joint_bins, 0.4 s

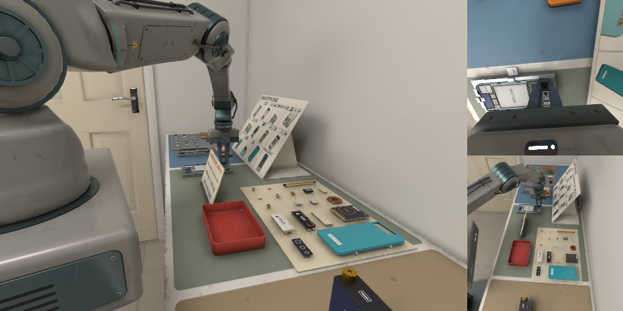R joints -29 74 30 57 -35 57 -17, 560 449 34, 0 0 -100, 97 -26 0, 14. Torso joints 600. Base. Camera 148 -350 323, 48 83 -29, 87 -49 1

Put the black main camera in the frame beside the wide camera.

128 129 128 127 128 128 128 41 128 128 128 128
